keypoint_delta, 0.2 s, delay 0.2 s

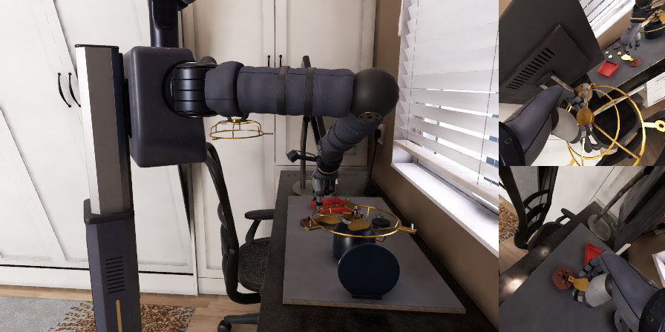R 203 367 1029, -1 100 0, 5 1 100, 15, tips 15 26 124, 15 69 126, 6 44 74, -10 40 66, -21 39 59. L -54 129 1357, -1 100 0, -100 -1 8, 33, tips 15 -24 124, 23 -71 126, 7 -72 125, -10 -43 56, -22 -42 51. Base. Camera 454, 0 23 97, 100 2 0

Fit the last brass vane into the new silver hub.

R497520518502501496502501505t500500500i499500500m500500499r500500500l500500500 L500499499514501499485500501t502481495i501510498m498510496r500500500l500500500 B500500500
